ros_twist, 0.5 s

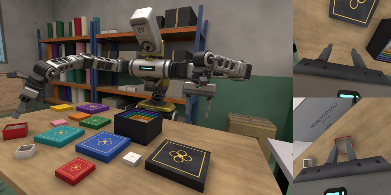R 699 -267 893, 44 -24 -87, -48 -88 0, 27. L 361 371 938, 0 0 -100, 1 -100 0, 61. Base. Camera 951 453 1097, -87 -46 -19, -47 88 5

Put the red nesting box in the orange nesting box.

right_twist: {linear: {x: 0.008, y: -0.011, z: -0.020}, angular: {x: -0.01, y: -0.02, z: -0.01}}
right_gripper: {position: 0.027}
left_twist: {linear: {x: 0.000, y: 0.000, z: 0.000}, angular: {x: 0.00, y: 0.00, z: 0.00}}
left_gripper: {position: 0.061}
cmd_vel: {linear: {x: 0.000, y: 0.000}, angular: {z: 0.000}}
